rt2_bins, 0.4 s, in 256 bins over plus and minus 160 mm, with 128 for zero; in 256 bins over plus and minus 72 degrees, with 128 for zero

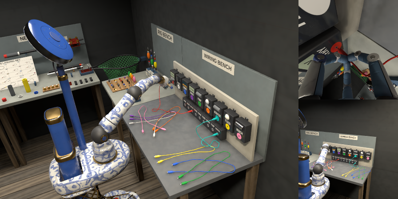R 734 450 984, 59 57 -57, -81 42 -42, 1, tips 0 -9 130, 8 1 134, -8 1 134. Base. Camera -45 -1334 1930, 28 83 -49, 92 -37 -10

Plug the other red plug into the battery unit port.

0 134 128 128 128 128 128 255 128 128 128 128 128 128 128 128 128 128 128 128
